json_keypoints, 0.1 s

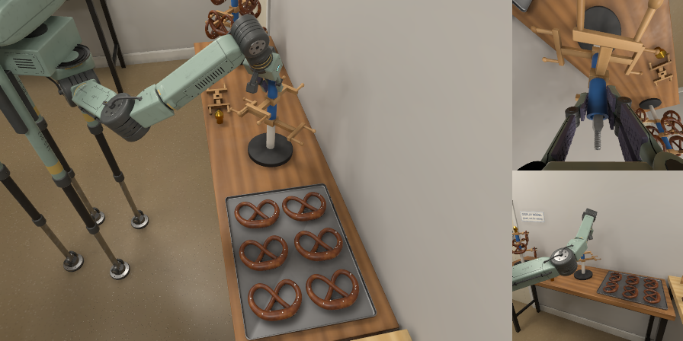R 836 -1 274, 19 50 -85, -94 35 -1, 29. Base. Camera 895 -870 871, -8 66 -74, 99 12 0
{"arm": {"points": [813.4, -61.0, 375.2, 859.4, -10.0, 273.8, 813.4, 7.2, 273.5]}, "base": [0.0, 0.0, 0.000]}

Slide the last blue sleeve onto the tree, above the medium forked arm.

{"arm": {"points": [813.4, -61.1, 375.4, 870.2, -14.1, 274.0, 802.5, 11.2, 273.6]}, "base": [0.1, -0.2, 0.000]}
